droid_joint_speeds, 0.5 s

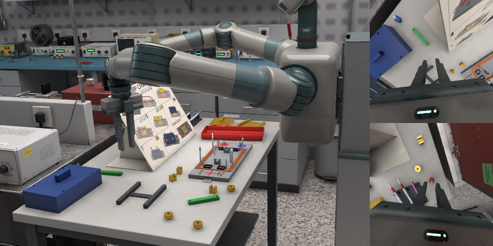R joints 105 32 -117 62 -70 80 -33, 758 -331 81, 0 0 -100, 85 -52 0, 28. L joints 117 45 -117 103 -73 79 18, 597 277 123, -1 0 -100, -56 -83 1, 28. Torso joints 641. Base. Camera -103 1553 633, 34 -89 -29, -94 -34 -5

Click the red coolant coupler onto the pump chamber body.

[0.00, 0.00, 0.00, 0.00, 0.00, 0.00, 0.00, 0.78, -0.22, -0.32, 0.01, -0.86, 0.11, 0.02, -0.14, 0.78, -0.001, 0.000, 0.000, 0.000]
